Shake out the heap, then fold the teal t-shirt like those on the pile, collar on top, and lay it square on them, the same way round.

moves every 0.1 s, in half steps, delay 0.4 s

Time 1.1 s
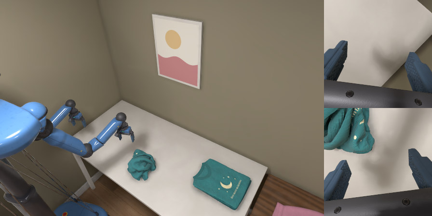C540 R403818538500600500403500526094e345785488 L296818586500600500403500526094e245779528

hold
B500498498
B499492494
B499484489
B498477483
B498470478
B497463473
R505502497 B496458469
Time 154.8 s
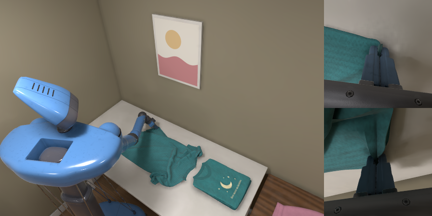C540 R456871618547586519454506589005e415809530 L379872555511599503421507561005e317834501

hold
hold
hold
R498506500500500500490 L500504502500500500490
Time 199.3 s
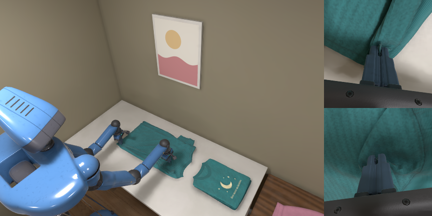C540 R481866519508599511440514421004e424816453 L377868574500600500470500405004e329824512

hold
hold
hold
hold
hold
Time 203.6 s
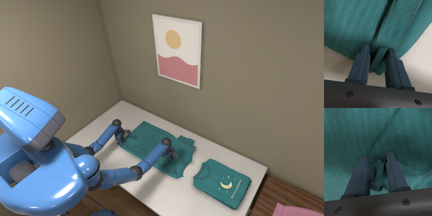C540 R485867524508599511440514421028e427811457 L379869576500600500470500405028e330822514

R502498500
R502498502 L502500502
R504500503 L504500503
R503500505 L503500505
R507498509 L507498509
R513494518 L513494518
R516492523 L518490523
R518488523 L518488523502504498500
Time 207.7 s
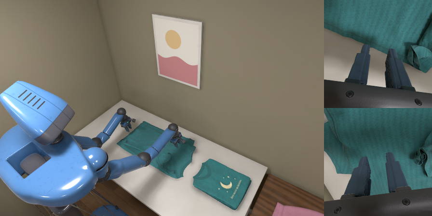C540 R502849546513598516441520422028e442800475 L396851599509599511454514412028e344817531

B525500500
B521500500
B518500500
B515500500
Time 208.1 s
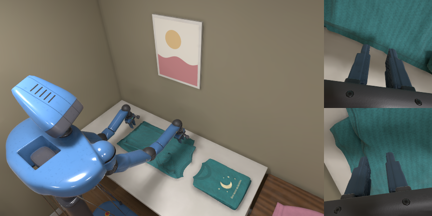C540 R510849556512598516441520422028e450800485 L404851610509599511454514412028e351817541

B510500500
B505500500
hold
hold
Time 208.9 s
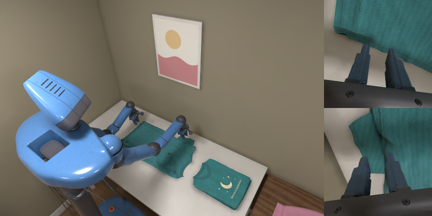C540 R517849565512598516441520422028e457799495 L411851618508599511454514412028e359817551

hold
hold
hold
R500500500502504500522 L500500502502506500522
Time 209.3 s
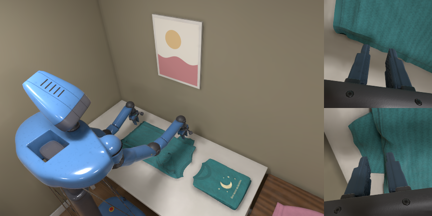C540 R517849565512598516441520422028e457800495 L411851618509599511454514412028e359817551

R502502500504510503500 L501500504504512503500
R506502501508518503500 L501502506506520503500
R508502503512524504500 L503502509506526503500
R506504503513528506500 L501502508507532505500
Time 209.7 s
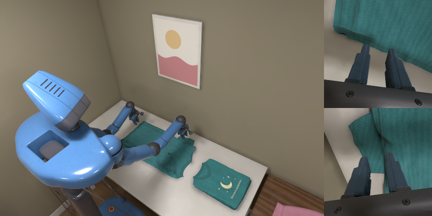C540 R517849565512598516441520422028e457800495 L411851618509599511454514412028e359817551

R506504503513532506500 L502502511509534506500
R508504503513532506500 L502502511509536506500
R508504503513532506500 L502502511509536506500
R510504504513532506500 L504502513509536506500
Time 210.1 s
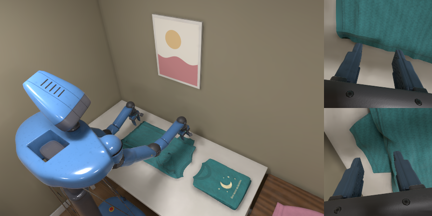C540 R518850566512597521429523434050e458800494 L411851620508599514440516422050e359816551

R510504504513532506500 L502502511509534506500
R508504503513530504500 L502502511510534504500
R508504503513530504500 L504502511507536505500
R508502503513532506500 L504502511507536505500
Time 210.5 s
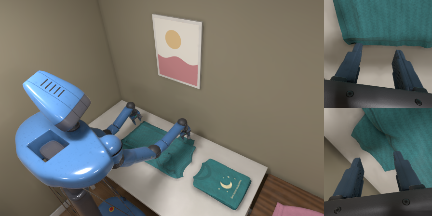C540 R519851567514595527414525456050e458803492 L412852622508598518420518443050e359817551

R508504503513532506500 L504502511509534506500
R510504502513532506500 L502504511509534506500
R510504502513530506500 L502502511510536504500
R510504502513530506500 L502502511510536504500
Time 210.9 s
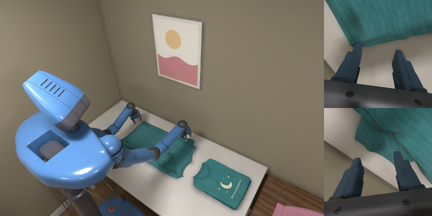C540 R521852567516593533406525477050e457805490 L412852625510597522408517464050e359817551

R508504501513532506500 L504502511509534506500
R510504504513532504500 L504502511509534506500
R510504504513532504500 L504502511509536506500
R510502502513532506500 L503502509509536506500
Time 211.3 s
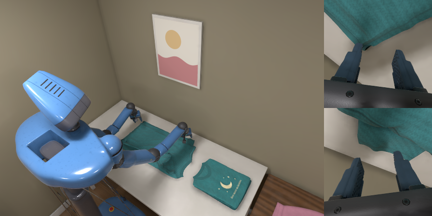C540 R524853568521590538402520506050e456807488 L413853627513596526401515495050e359817551

R508504501513530506500 L504502511509534506500
R508504501513530506500 L504502511507534505500
R510504502513530506500 L505500509508534503500
R510502502512530504500 L503502509510534504500
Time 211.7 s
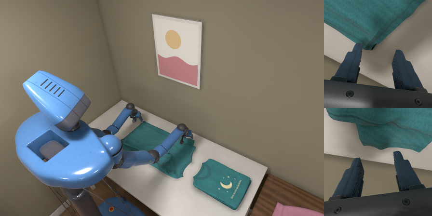C540 R525854569526587541405515528050e455809487 L414854630516595528402511519050e358817551

R508504501510528504500 L503502509507530505500
R506502501510520504500 L503502507506522503500
R502502500506512503500 L501500504504514501500
R500500498 L500500500502508500500
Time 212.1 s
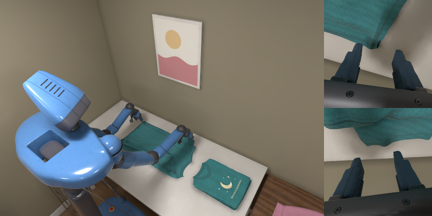C540 R528855569532584543416505553050e454811486 L415854632520593529412504547050e358817552

R500498500500502500500
hold
hold
hold
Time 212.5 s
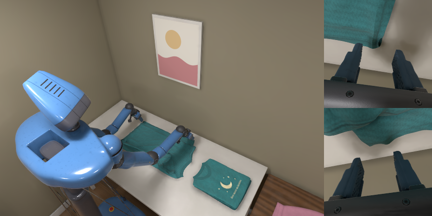C540 R529855569536583543424500564050e453811486 L416855633523593530420500560050e357817552

hold
hold
L500498498
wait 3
R504506501502500500500 L505508505
R512514502504498501500 L512516512500500498500
R519524505506498501500 L521526522501502494500
R523532508508496499500 L526534527501502492500
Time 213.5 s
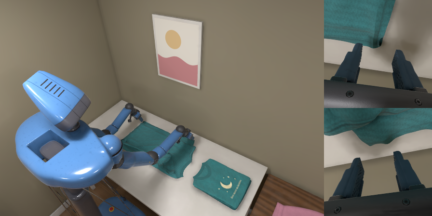C540 R529855569536583542424500565050e453811486 L416855633523593530421500561050e357817552

R523534510510496500500 L526538525502502490500
R519532509510496500500 L523538522504502490500
R511530506 L514532514
R505528505504498501500 L507528507501502496500
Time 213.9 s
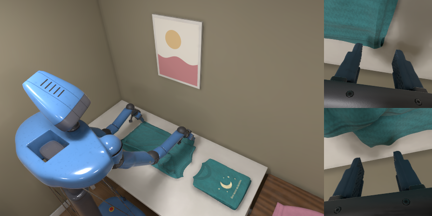C540 R531858570536582545423498564050e455810486 L418858636525592530421502561050e358815554

R503524505 L503524505
R504518503 L501520504
R500514500 L500514502
R500508500 L500508500
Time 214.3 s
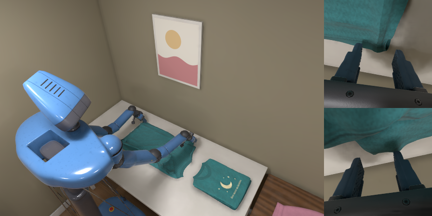C540 R535866572535579551421495562050e458806487 L423867641530590531422505562050e360812557

hold
hold
hold
hold
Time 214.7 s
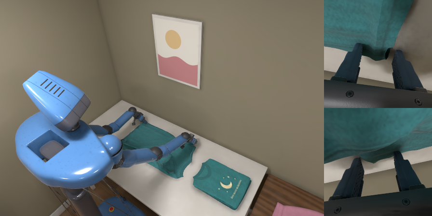C540 R536870573534579552421494561050e460803488 L424871641532590530422506563050e360811558

hold
hold
hold
hold
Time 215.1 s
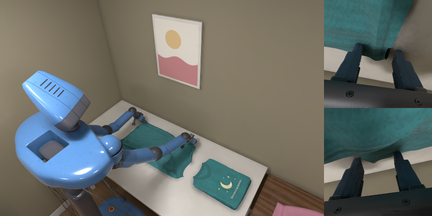C540 R536870573534578552421494561050e460803489 L424871641532590531423506563050e360811558

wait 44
R500504500500500500497 L500504498500500500497
hold
hold
R500504500498500500497
L500502498498500500497
R500504500500500500497
L502502498498500500497
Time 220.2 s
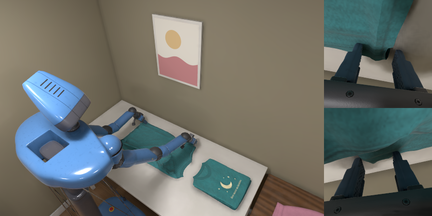C540 R536870573534578552421494561047e460804488 L424871641532589531423506563050e360811558

R500504498498500500497
L502502500500500500497
R498504500500500502497 L500502500
L500502500500500500497
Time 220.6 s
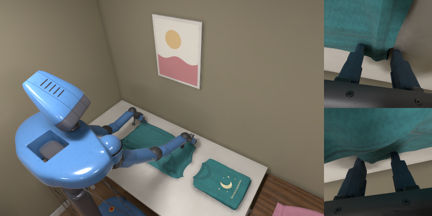C540 R536870573534578552421494561041e460803489 L424871641532589531423506563044e360811558

R500504498498500500497
L502502500498500500497
R500504500498500500497
L500502500500500500497
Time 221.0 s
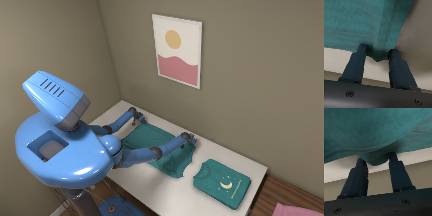C540 R536870573534578552421493561035e460803489 L424871641532590531422506563036e360811558

R500504498500500500497
L500502500500500500497
R500504498500500500497
L500502502500500502497
